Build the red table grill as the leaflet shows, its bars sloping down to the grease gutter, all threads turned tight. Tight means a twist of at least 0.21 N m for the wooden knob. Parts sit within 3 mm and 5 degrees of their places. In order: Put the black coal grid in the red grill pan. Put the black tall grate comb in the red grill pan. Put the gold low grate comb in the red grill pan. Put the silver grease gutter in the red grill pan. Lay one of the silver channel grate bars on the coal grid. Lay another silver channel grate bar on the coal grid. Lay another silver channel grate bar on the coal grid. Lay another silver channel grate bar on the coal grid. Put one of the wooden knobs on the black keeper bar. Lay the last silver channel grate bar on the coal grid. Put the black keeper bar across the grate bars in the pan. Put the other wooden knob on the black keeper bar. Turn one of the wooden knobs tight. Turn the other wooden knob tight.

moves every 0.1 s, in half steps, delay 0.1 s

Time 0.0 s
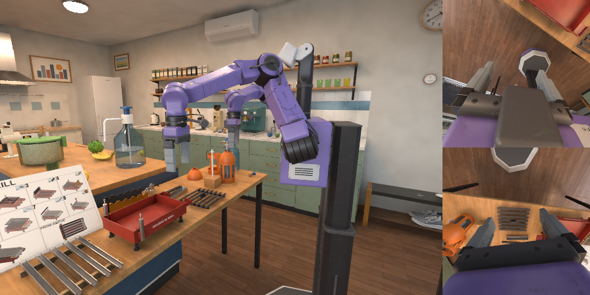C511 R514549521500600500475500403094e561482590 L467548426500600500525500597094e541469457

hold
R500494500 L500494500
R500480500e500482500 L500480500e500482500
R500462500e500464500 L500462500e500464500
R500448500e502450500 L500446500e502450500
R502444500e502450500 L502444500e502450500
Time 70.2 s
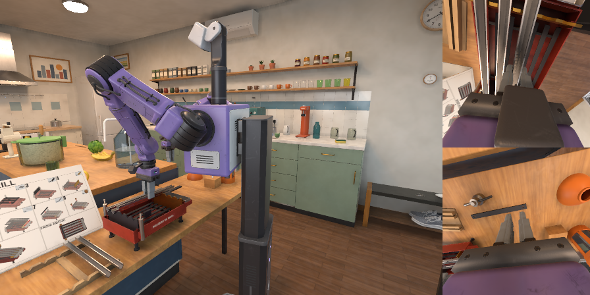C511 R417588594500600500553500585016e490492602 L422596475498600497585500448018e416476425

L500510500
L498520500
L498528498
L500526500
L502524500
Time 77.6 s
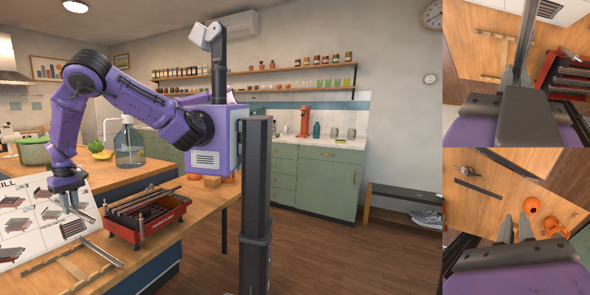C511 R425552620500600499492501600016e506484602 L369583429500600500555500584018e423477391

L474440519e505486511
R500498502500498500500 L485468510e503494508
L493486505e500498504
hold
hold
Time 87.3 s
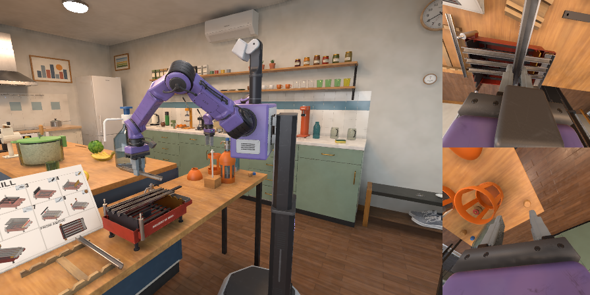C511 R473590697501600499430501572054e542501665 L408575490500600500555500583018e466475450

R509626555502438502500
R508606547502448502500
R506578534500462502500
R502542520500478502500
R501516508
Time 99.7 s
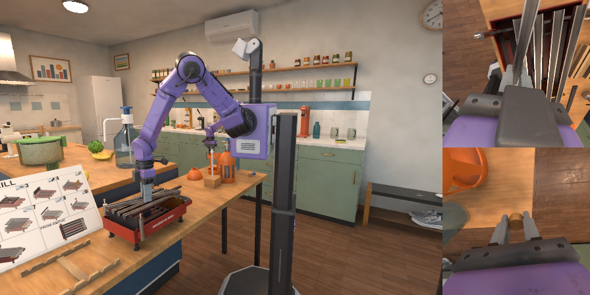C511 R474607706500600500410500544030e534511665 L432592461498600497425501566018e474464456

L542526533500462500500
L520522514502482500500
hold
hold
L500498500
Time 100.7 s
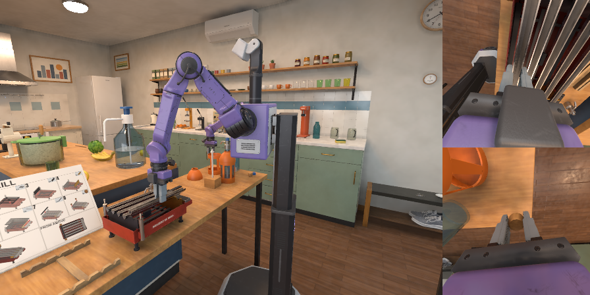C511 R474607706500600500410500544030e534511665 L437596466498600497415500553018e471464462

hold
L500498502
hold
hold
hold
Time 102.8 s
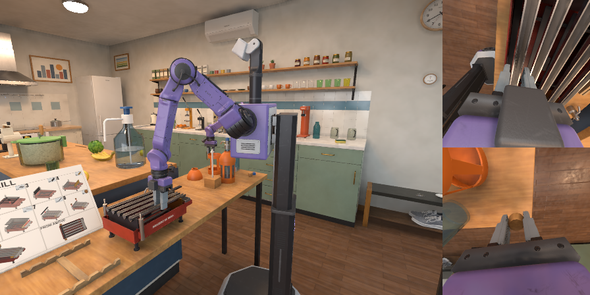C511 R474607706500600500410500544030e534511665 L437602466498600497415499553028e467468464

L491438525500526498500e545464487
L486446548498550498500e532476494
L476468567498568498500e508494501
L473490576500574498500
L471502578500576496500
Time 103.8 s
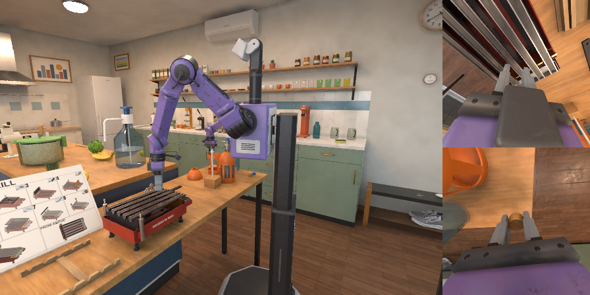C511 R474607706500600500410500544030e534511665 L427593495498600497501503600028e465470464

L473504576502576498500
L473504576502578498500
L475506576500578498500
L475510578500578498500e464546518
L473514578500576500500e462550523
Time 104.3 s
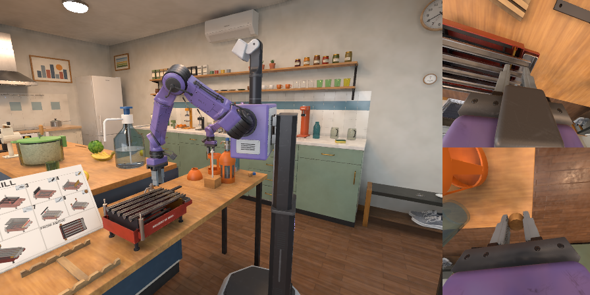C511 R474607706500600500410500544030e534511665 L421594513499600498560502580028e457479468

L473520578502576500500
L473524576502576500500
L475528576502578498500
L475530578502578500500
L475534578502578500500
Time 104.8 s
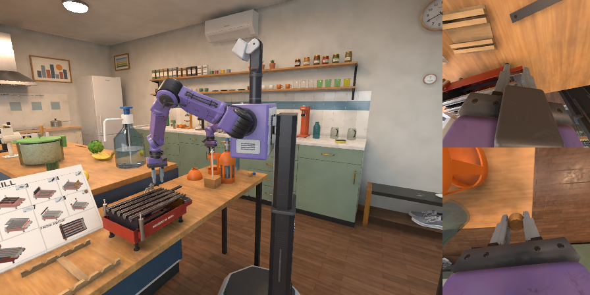C511 R474607706500600500410500544030e534511665 L416599529500600499594500535028e449492476

L473534578502576500500e478570547
L473534578500576500500e484570548
L473534576502576500500
L476532571502572500500
L481528559502560502500
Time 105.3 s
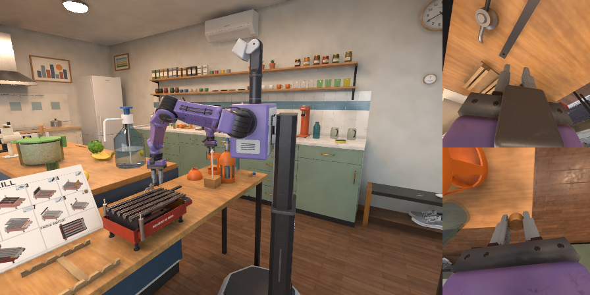C511 R474607706500600500410500544030e534511665 L409608549501600499595499468028e446508488

L485520544502544502500
L491510525500526502500
hold
hold
hold
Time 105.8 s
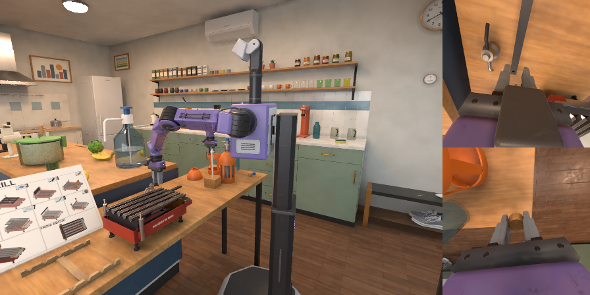C511 R474607706500600500410500544030e534511665 L407610555500600499586500449028e446514494

hold
hold
L508514515500500500515
L518528532
L533546552502500500500
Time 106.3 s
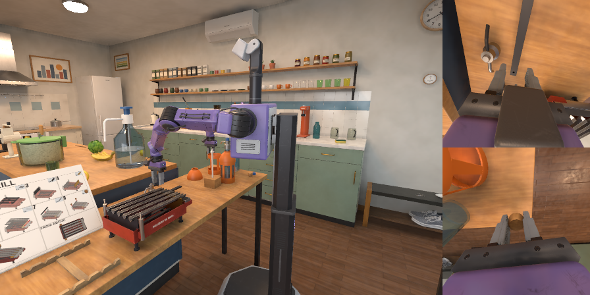C511 R474607706500600500410500544030e534511665 L409612558500600500586500449043e447515496

L538554562
L533564554e516558546
L523566540e517560542
L512562519
L505550507
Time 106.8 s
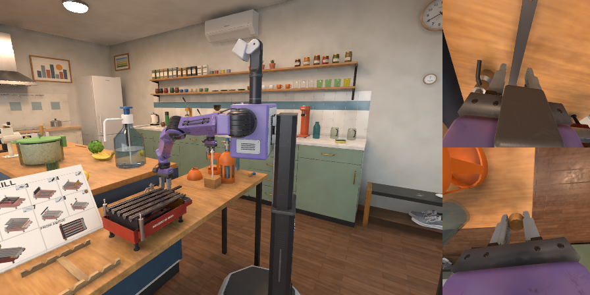C511 R474607706500600500410500544030e534511665 L415628569500600500586500449043e450527507

L500530500
hold
hold
hold
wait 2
L500500498500500500460
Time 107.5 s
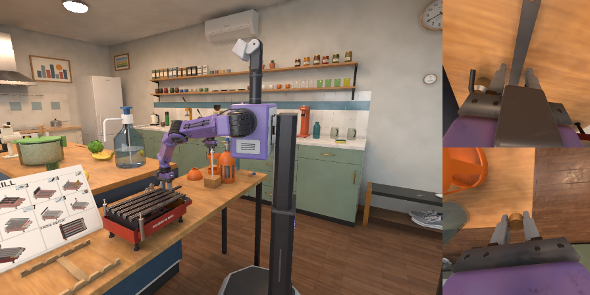C511 R474607706500600500410500544030e534511665 L415630569500600501586500449043e451530508

L500500498500500500460
L500500500500500500469
hold
hold
hold
L500474498
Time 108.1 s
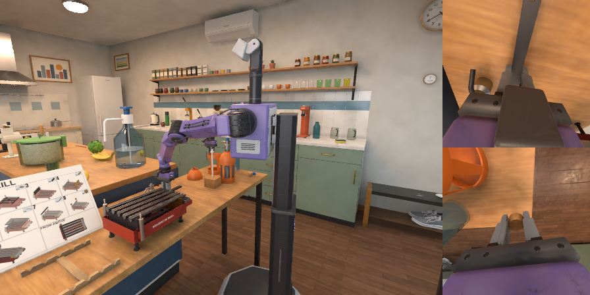C511 R474607706500600500410500544030e534511665 L415630568500600500586500449022e451530508

L499444492500496500500
L496414468500488500500
L497398440500478500500e473406429
L493396412500468500500
L492400398500464498500
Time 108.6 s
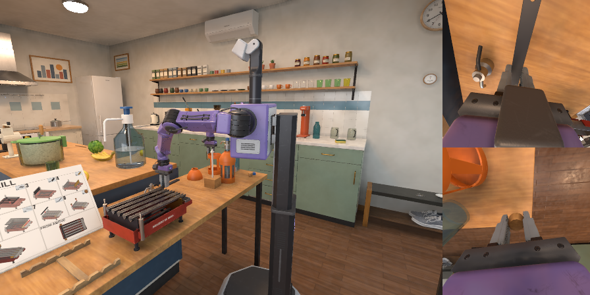C511 R474607706500600500410500544030e534511665 L414611557499600501593501463022e447512496

L493406390500460498500
L492410388500460498500
L492418382498456498500e520430397
L491432376498454498500
L492450368500452498500
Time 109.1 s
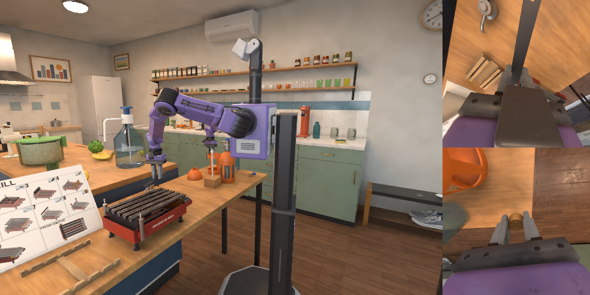C511 R474607706500600500410500544030e534511665 L412594533500600500600500493022e449494472

L491466362500450498500
L491478360500450498500e538478401
L489484358498448500500e541488404
L489486358498448500500
L489488358498448500500
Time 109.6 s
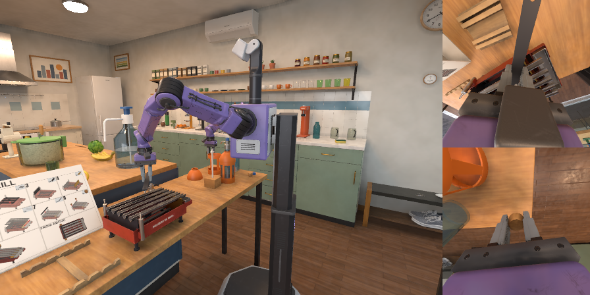C511 R474607706500600500410500544030e534511665 L409588501500600500594500533022e458488449

L491488358500448498500
L491488358500448500500e553508423
L491488358498448500500e554514427
L491490358498448500500e551518435
L489492360498450498500e546518446
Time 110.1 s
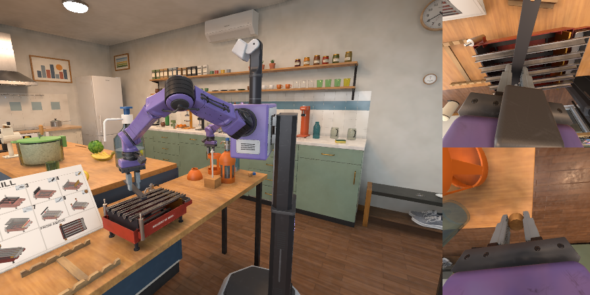C511 R474607706500600500410500544030e534511665 L407586468500600500573500569022e470490431

L490500368500452500500
L492514402498464500500
L496526438498478500500
L499522472498490500500
hold
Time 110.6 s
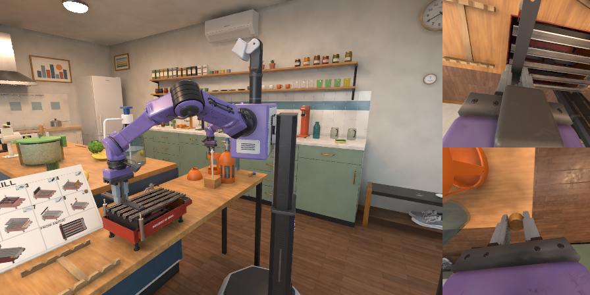C511 R474607706500600500410500544030e534511665 L405590447500600500553500585022e475494425

L500498498500498500500
hold
hold
L500498500
L500502500
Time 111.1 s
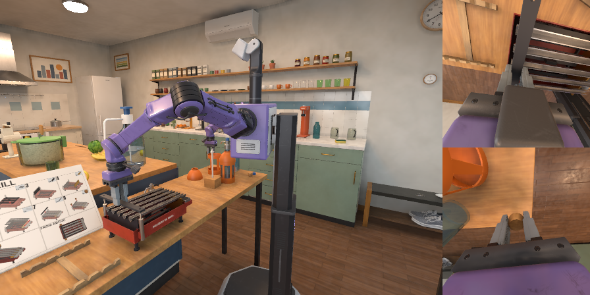C511 R474607706500600500410500544030e534511665 L405590447500600500552500585022e475495425

L500506502
L502510502
L502510502
L502510500
L500510500
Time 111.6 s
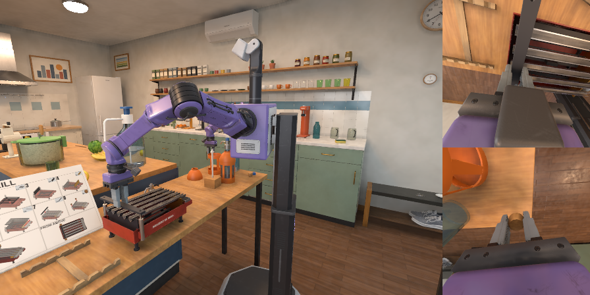C511 R474607706500600500410500544030e534511665 L405592447500600500552500585022e474495425

L500512500
L500512500
L500510500
L502510500
L502510500
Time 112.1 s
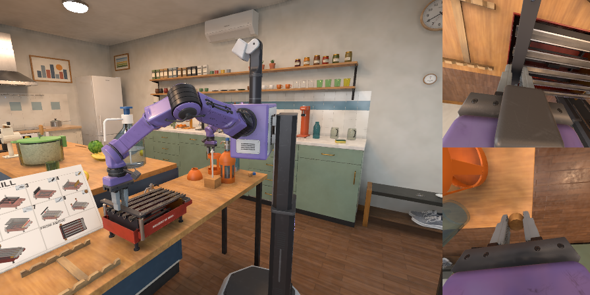C511 R474607706500600500410500544030e534511665 L405595447500600500552500585022e473496426

L500510500e498510498
L500510502
hold
hold
hold
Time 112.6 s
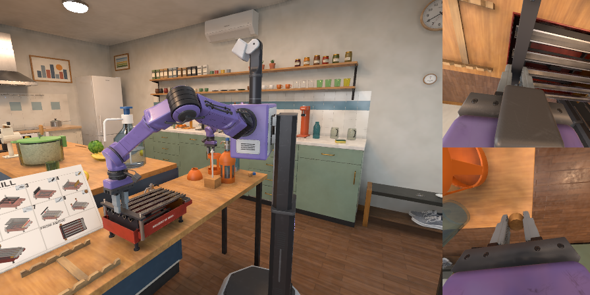C511 R474607706500600500410500544030e534511665 L405598448500600500552500585022e472498425

hold
hold
L502500500
hold
hold
L502502500500500500521
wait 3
R499490490 L500484500
R495472474 L500456500
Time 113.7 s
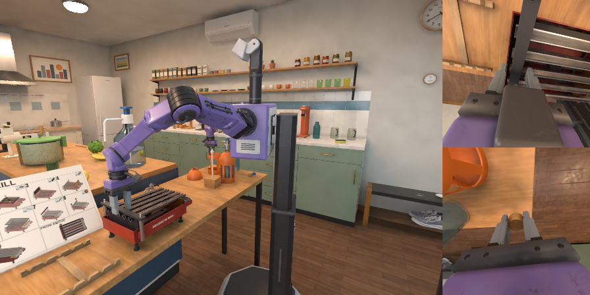C511 R474607706500600500410500544030e535511665 L405597447500600500552500585043e473498425

R490448453 L502424516
R486424431 L503400542e519454506
R484412415 L505392572e511444521
R481408408 L505394594e500440534
R480410404 L505402606e493438545
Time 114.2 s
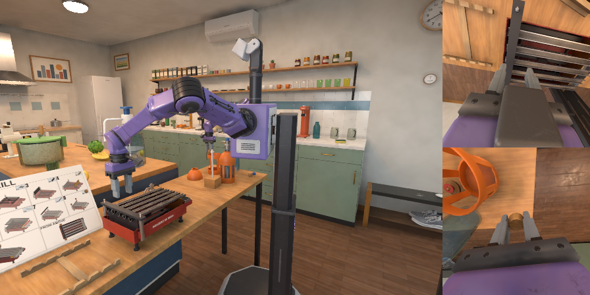C511 R471592692500600500410500544030e542500665 L406578456499600500552500585043e476487428

R478410402 L506404612e492438551
R478412398 L506406612e491442558
R477414396 L507406608e493446559
R477416396 L506416596e495454555
R478418398 L505434576e495466545
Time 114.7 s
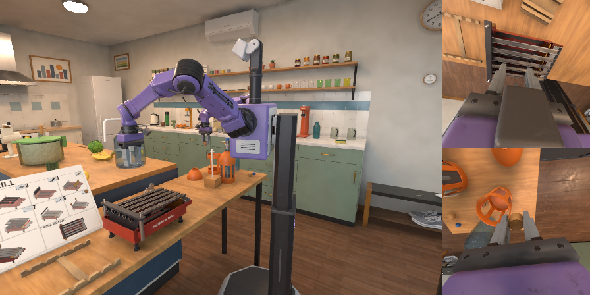C511 R465572669500600500410500544030e544489661 L407556482499600500552501585043e475473441

R481428410 L502458550
R485442427 L501480524
R490464453
R495482476
L500500500500502500500
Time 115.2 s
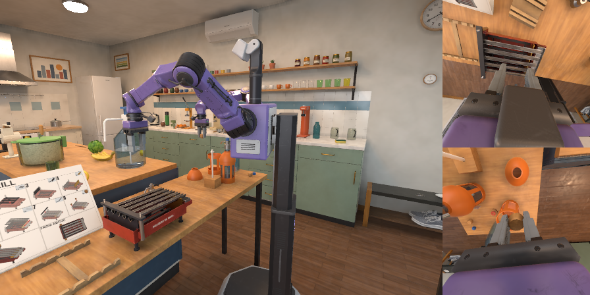C511 R461558652500600500410500544030e543482658 L408549490500600500552500585043e475470445

hold
hold
hold
B500500498
B498500494
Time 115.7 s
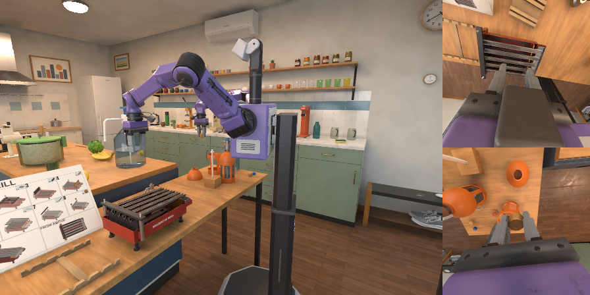C511 R461558652500600500410500544030e543482658 L408548491500600500553500585043e474470445

B496500487
R502500502 B494500479
B493500471
R504500503 L502498504 B491500465
B489500459
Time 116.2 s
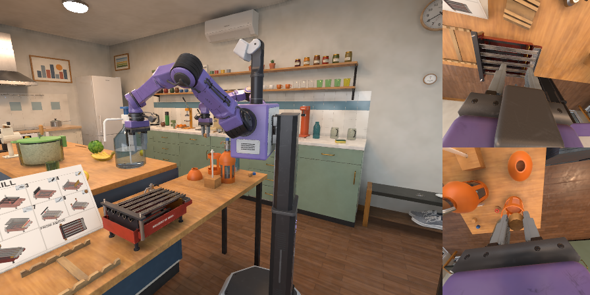C511 R473558657500600500414500550030e556482657 L408549500500600500559500581043e470470451

B487501453
B485501447
B483501442
R504498500 B482501438
L502498500 B481501432
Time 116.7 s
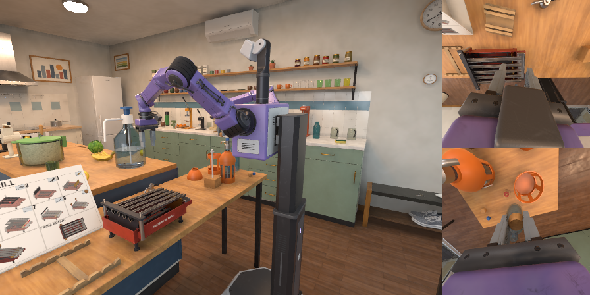C511 R509558668500600500426500567030e589483651 L412549528500600500575500566043e463470466

B480501428
L500500502 B479502424
R502500500 B478502421
B477502419
B477502418
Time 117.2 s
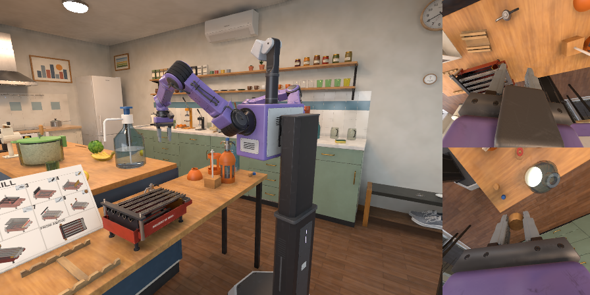C511 R560558670500600499448500586030e631483631 L427549564500600500590500543043e459470489

B477502415
R500498498 B476502414
B476502414
B476502415
B476502415
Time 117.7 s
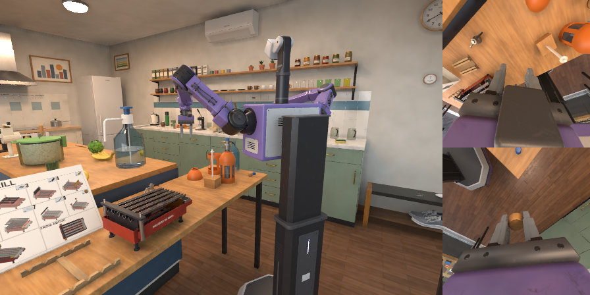C511 R609558657500600500475500597030e670483595 L452549593500600500599500515043e461470515

B476502417
B477502419
B478502422
B479502424
B480502428
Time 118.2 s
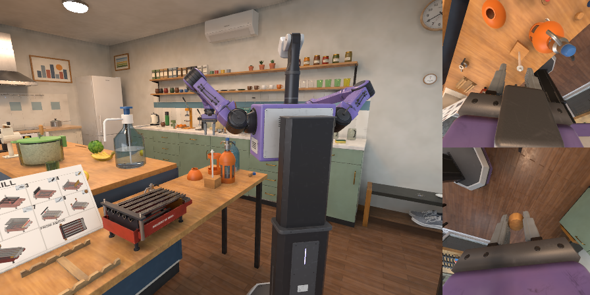C511 R659558626500600500508500600030e694483552 L489549617500600500598500482043e471470538

B481502432
B483502437
L498500498 B484502442
R496500502 B485501448
B487501454
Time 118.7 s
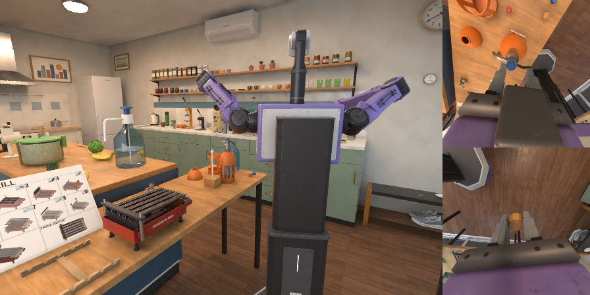C511 R685558597500600500529500596030e703483515 L516548625500600500592500461043e483470552

B489501459
L496500500 B490501464
B492501471
B494501479
R498498502 B497501485
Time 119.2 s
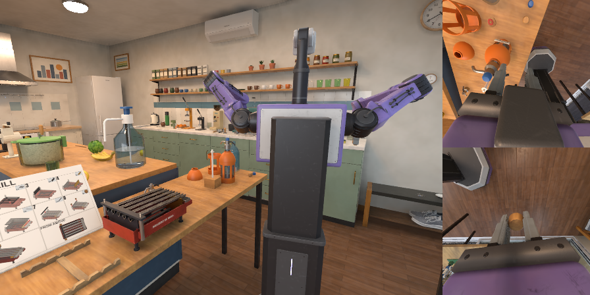C511 R697558578500600500541500591030e705483496 L533548626500600500586500450043e490470559

L496502500 B498501492
R497500504
hold
L500500500
hold
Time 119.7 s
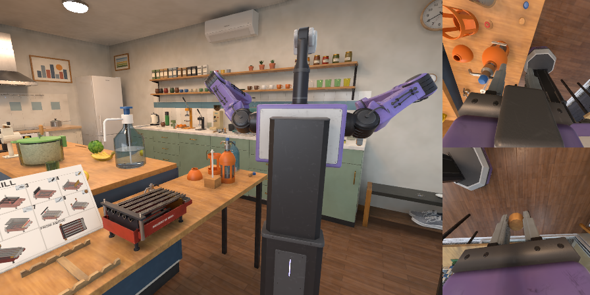C511 R698558575500600500543500590030e705482494 L535549627500600500585500448043e491470559

hold
L505526507500488500511 B500500500
L510558515500474500500
L517596526500456500500
L524620535500444500500e554528560
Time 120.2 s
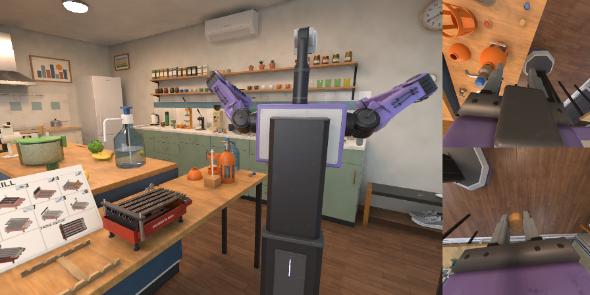C511 R698558575500600500543500590030e705482494 L537555628500600500590500457054e495471564

L527636539500438500500e563542569
L529640539502436500500e567552570
L527640539502434500500e571562568
L529638539502434500500e572572564
L527638537502436500500
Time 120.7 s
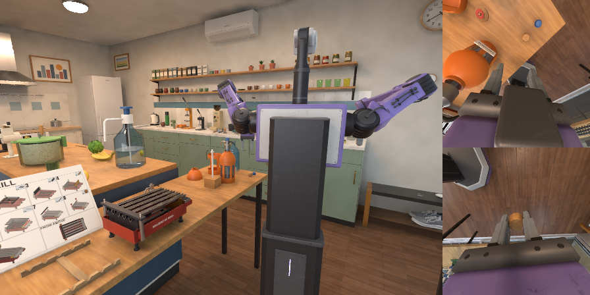C511 R698558575500600500543500590030e705482494 L544590638499600499599501512054e511484580

L527632537502438500500
L522610530504448500500
L519582522504462498500
L510544513502478498500
L503518506
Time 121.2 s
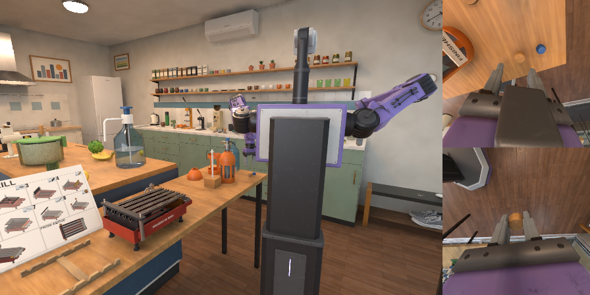C511 R698558575500600500543500590030e705482494 L548612644500600499589500546054e523501588

L500502502502498500500
hold
hold
L502520504
L503540506
